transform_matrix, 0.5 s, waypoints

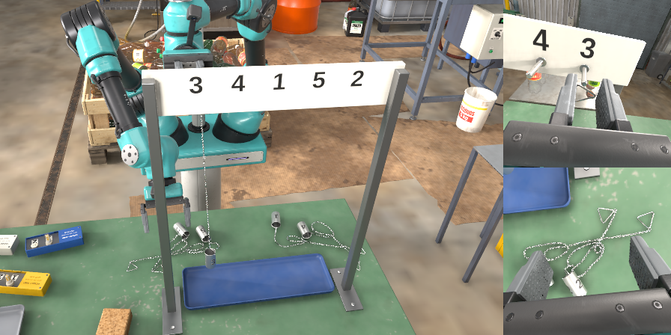R 660 -171 89, 57 2 -82, 3 -100 0, 94. L 759 -105 543, 99 -4 14, -4 -100 0, 26. Camera 1525 -183 910, -78 21 -60, 23 97 4
right matrix: 0.820 0.026 0.571 0.660 0.020 -1.000 0.016 -0.171 0.571 -0.001 -0.821 0.089; gripper: 0.094
left matrix: -0.138 -0.040 0.990 0.759 0.002 -0.999 -0.040 -0.105 0.990 -0.004 0.138 0.543; gripper: 0.026

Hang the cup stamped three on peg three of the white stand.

right matrix: 0.817 0.034 0.576 0.660 0.030 -0.999 0.017 -0.171 0.576 0.003 -0.817 0.089
left matrix: -0.150 -0.038 0.988 0.769 0.001 -0.999 -0.038 -0.107 0.989 -0.005 0.150 0.546; gripper: 0.020
